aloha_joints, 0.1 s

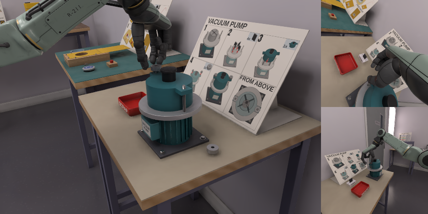R joints 14 23 96 23 -90 -35, 676 -45 198, -1 0 -100, 88 47 -1, 31, tips 23 31 149, 30 81 150, 8 81 150, -13 48 79. Torso joints 737. Base. Camera 344 -697 405, 43 79 -44, 86 -50 -6
[0.236, 0.406, 1.682, 0.409, -1.579, -0.616, 0.27, 0.023, 0.031, 0.149, 0.030, 0.081, 0.150, 0.008, 0.081, 0.150, -0.013, 0.048, 0.079, 0.737, 0.000, 0.000, 0.000]

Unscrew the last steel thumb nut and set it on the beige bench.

[0.207, 0.349, 1.771, 0.208, -1.511, -0.297, 0.28, 0.020, 0.031, 0.148, 0.030, 0.081, 0.149, 0.008, 0.081, 0.150, -0.013, 0.049, 0.079, 0.737, 0.000, 0.000, 0.000]
